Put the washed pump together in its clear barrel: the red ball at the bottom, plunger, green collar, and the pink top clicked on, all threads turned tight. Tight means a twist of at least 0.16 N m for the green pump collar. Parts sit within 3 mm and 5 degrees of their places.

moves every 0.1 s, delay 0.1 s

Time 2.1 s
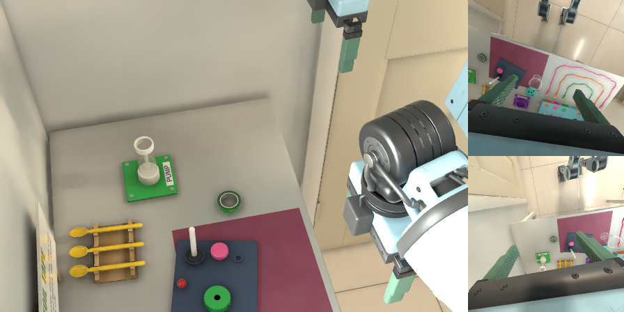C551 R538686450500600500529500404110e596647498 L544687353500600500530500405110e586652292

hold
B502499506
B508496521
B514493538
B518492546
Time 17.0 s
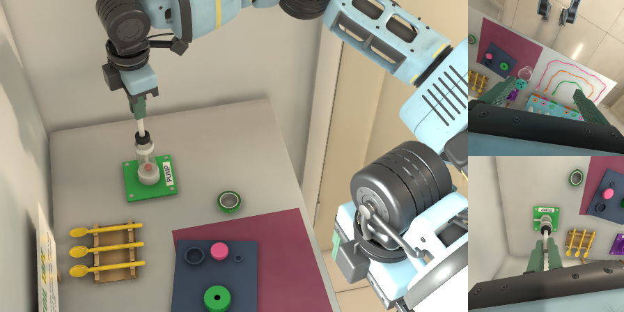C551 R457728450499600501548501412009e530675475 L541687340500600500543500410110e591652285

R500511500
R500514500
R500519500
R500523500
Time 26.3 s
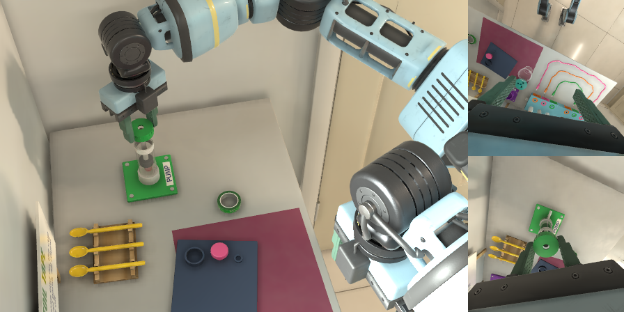C551 R457741450501600500569499572044e529683477 L541687340500600500543500410110e591652285

R500517500
R500515500
R500510500
R500505500
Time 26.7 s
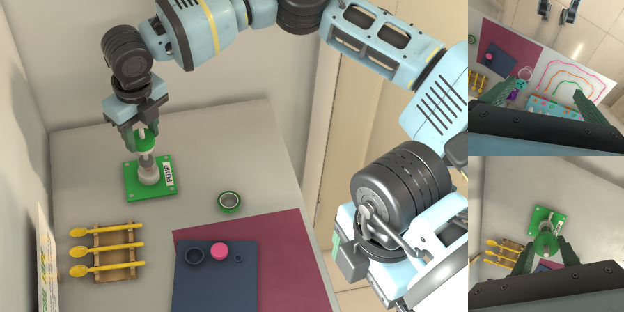C551 R457748450501600501569499572044e528685477 L540687340500600500543500410110e591652285

hold
hold
R500503500500523500500e501503502
R500503500500545500500
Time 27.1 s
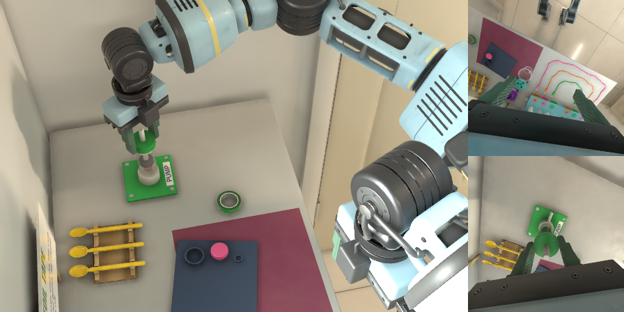C551 R457748450501600501578499562044e528685477 L541687340500600500543500410110e591652285

R500503500500553500500
R500503500500554499500
R500503499500554499500
R499503499501554499500
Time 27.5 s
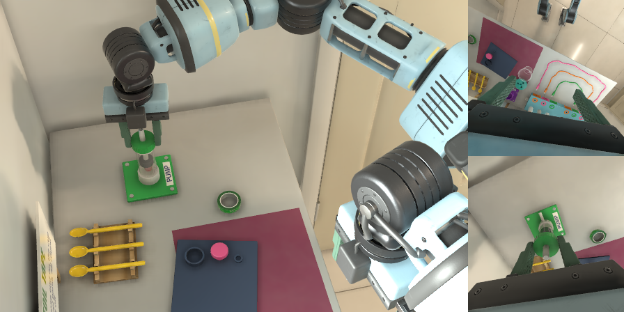C551 R457748451500600500599500489044e529684477 L541686340500600500543500410110e591652285

R499503499500555499500
R499503499500555499500
R499503500500554499500e499501499
R499503500500554499500
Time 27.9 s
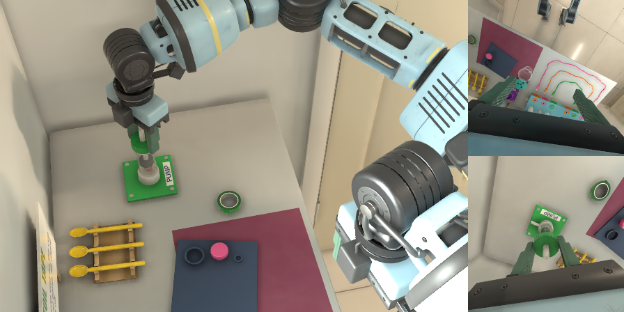C551 R457748450500600501561501421044e528683476 L541686340500600500543500410110e591652285

R498503500500555500500
R498503500500555500500
R498503500500554500500
R498503500500554499500
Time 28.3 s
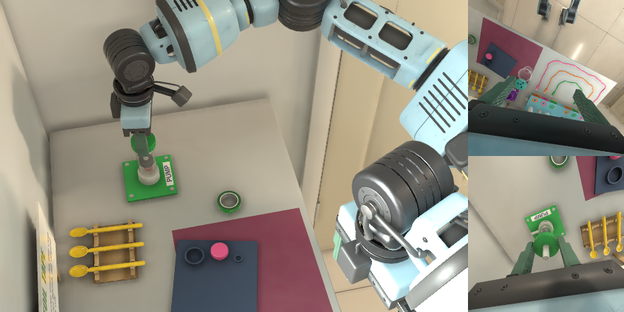C551 R457748450500600501485501401044e528682476 L541686340500600500543500410110e591652285

R498503500500554499500
R498503501500555500500
R498503501501555500500
R498503501501555500500e498499498
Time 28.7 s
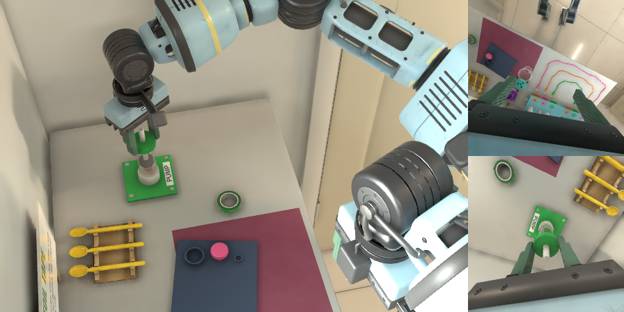C551 R457748450501600501419501442044e528680475 L541686340500600500543500410110e591652285

R499503501501554500500
R499503501501554499500
R499503501501555499500
R499503501501555499500
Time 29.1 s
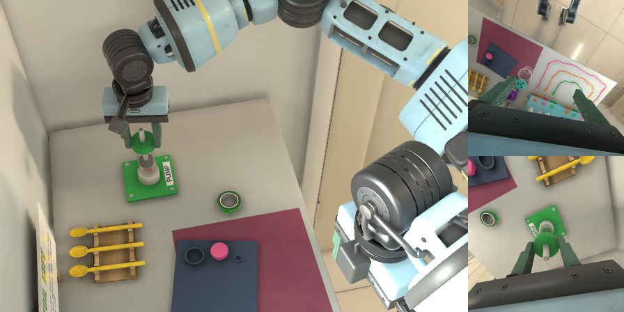C551 R457748450501600501402501517044e528679474 L541687340500600500543500410110e591652285

R500503501501555499500
R500503501501551499500
R500503501500532499500
R500503500500512499500
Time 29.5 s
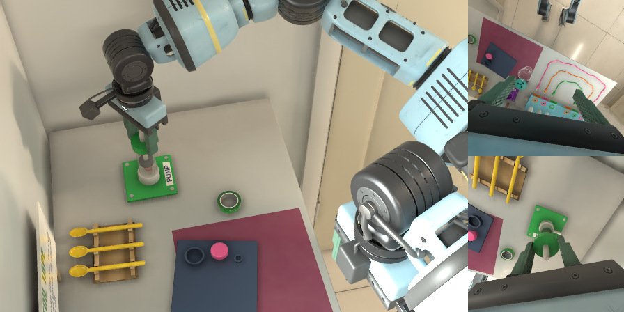C551 R457748450500600501434500575044e528677473 L541687340500600500543500410110e591652285

hold
hold
R500503500500493499510
R500503501500482500500
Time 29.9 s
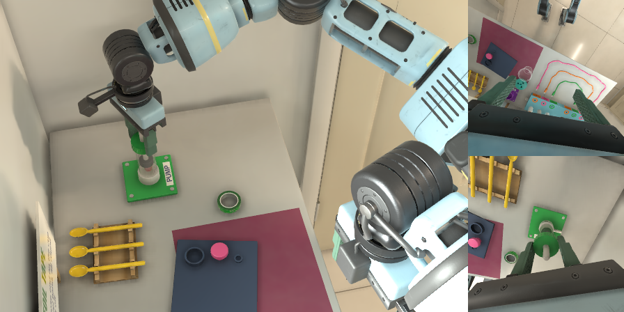C551 R457749450501600501432500573050e528677473 L541686340500600500543500410110e591652285

R500502501500466500500
R500499500499453500500
R500499499499447500500
R500500500500445500500
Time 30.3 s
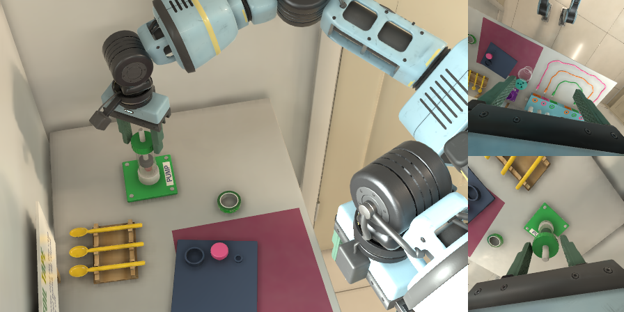C551 R457749450501600501402501519054e528679474 L541686340500600500543500410110e591652285

R500500500500444500500
R500500500499445500500
R500500500499445501500
R500500501500445501500
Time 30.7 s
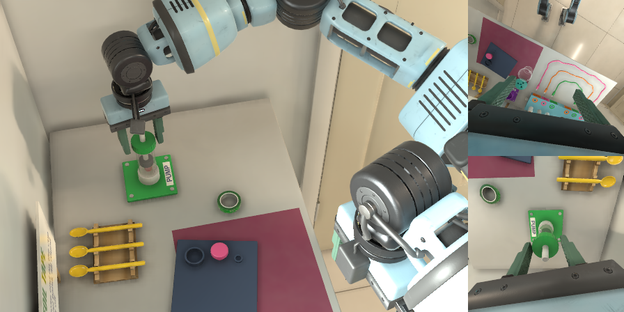C551 R457749450501600501419501441054e528681475 L541687340500600500543500410110e591652285

R500500500500445501500
R500500500500445500500
R500500500500445500500
R500500500500445500500
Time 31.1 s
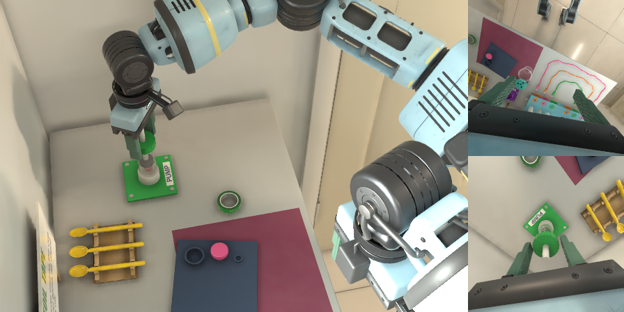C551 R457749450501600501488501401054e528682475 L541687340500600500543500410110e591652285

R500500500499445500500
R500500500499445500500
R500500501500445501500e501506504
R500500500500444501500
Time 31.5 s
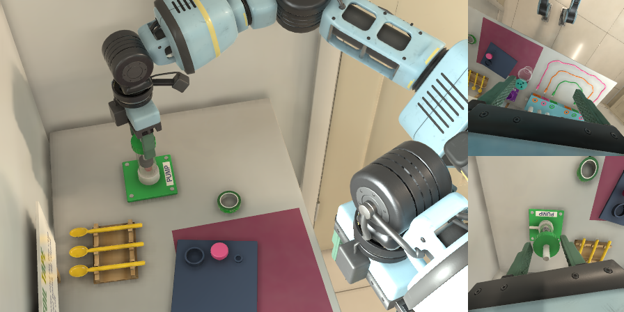C551 R457749450501600501565500424054e528684476 L541686340500600500543500410110e591652285

R500500500500445500500
R500500500500445500500
R500500500499444501500
R500500500499445501500
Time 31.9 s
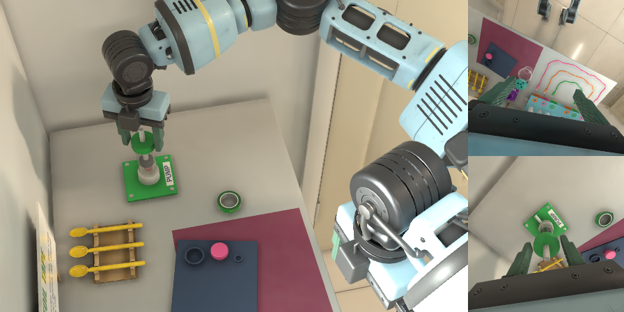C551 R457749450501600501600499496054e528685477 L540687340500600500543500410110e591652285

R500500500500445501500
R500500500500445500500
R500500500500444500500
R500500500500446501500
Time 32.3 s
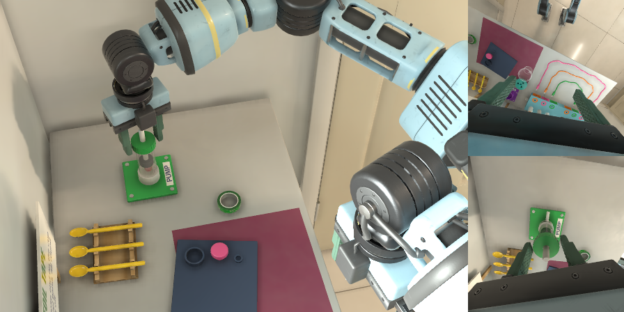C551 R457749450501600501571499571054e528685477 L541687340500600500543500410110e591652285

R500500500500456501500
R500500500500470500481
R500500500500491500500e498504500
R500500500500511500500
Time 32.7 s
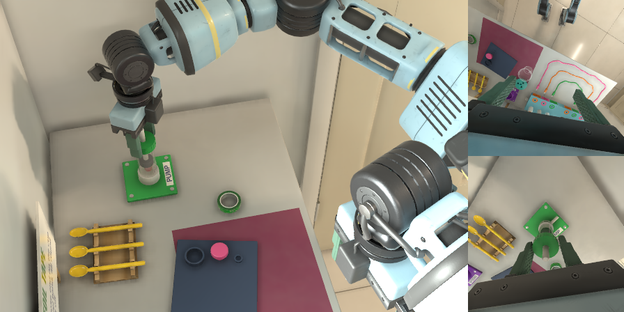C551 R457749450501600501533499594044e528686477 L541687340500600500543500410110e591652285

R500500500500531500500
R500500500500546499500
R500500500500552499500
R500500500500553500500
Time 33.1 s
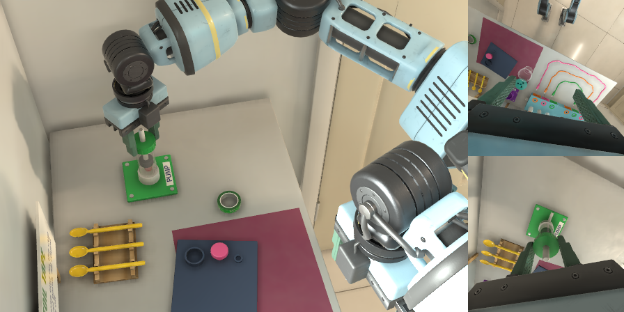C551 R457749450501600500581499559044e528686477 L541687340500600500543500410110e591652285

R500501500501553499500
R500501500501553499500
R499501500501554499500
R499501500500554499500e500500499
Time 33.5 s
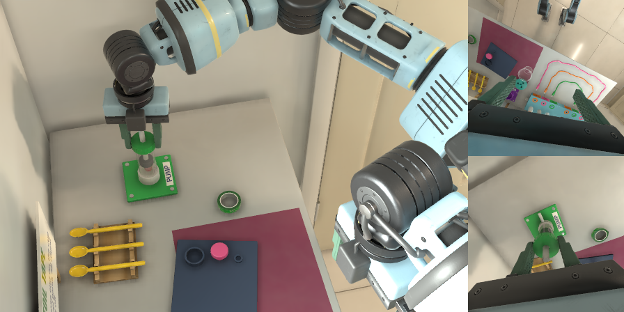C551 R457749450500600501599500484044e528684477 L541686340500600500543500410110e591652285

R499501500500553499500
R499501500500553499500
R499501500500553499500
R499501500500553499500
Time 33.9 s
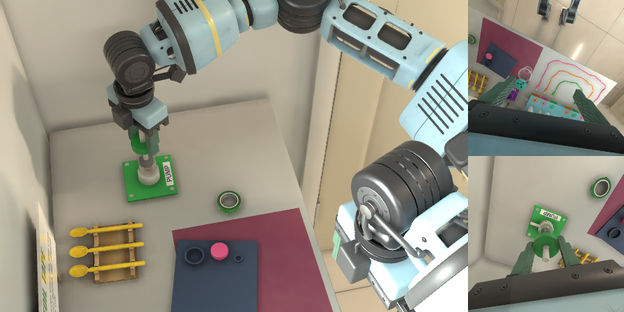C551 R457749450500600501558501419044e528683476 L541686340500600500543500410110e591652285

R499501500500554499500
R499501500500554500500
R498501500500553500500e499500499
R498501500500553500500
